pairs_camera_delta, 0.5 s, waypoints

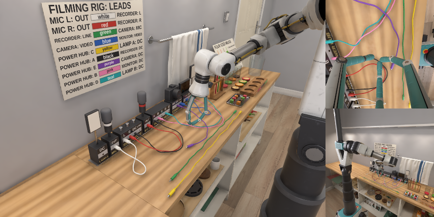R 131 62 999, -14 86 48, 28 50 -82, 12, tips 0 -24 199, 6 3 200, -6 3 200. Base. Camera 600, 0 -89 -46

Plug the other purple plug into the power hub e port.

position x=+5 y=+57 z=-56 rotation rx=-0.6 ry=-9.8 rz=-14.9 grip=-1 thumb thumb_x=+0 thumb_y=+0 thumb_z=+0 index index_x=-1 index_y=+0 index_z=+0 middle middle_x=+0 middle_y=+0 middle_z=+0
